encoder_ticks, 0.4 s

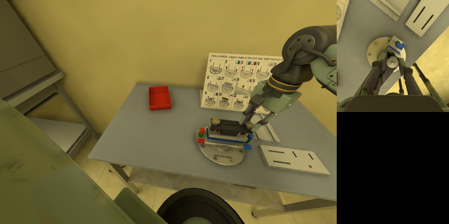R joints 74 115 -66 114 -57 99 -100, 603 -57 1013, 0 0 -100, -53 -85 0, 28. Torso joints 597. Base. Head 33 45. Camera 224 45 1329, 59 39 -71, 55 -84 0
2891,3355,1295,3343,1399,3179,910,28,597,0,0,2048,2425,2560

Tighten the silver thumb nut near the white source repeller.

2891,3354,1298,3348,1397,3178,1465,23,597,0,0,2048,2423,2560
